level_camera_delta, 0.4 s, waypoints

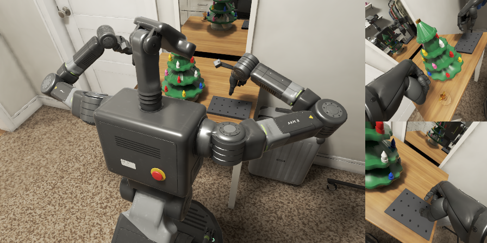R 169 683 875, -17 98 4, 22 0 97, 13, tips 15 27 124, 15 67 125, 6 43 74, -10 40 66, -21 39 60. L -201 607 965, 16 99 -4, -78 10 -62, 0, tips 21 -44 80, 17 -48 125, 6 -44 74, -10 -40 66, -22 -39 60. Base. Camera 1596, -5 70 71, 100 7 0

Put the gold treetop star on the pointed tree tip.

R500500500500500500499t500500500i500500500m500500500r500499499l500500500 L490579497500490516500t499500500i500500500m500500500r500500500l500500500 B500500500
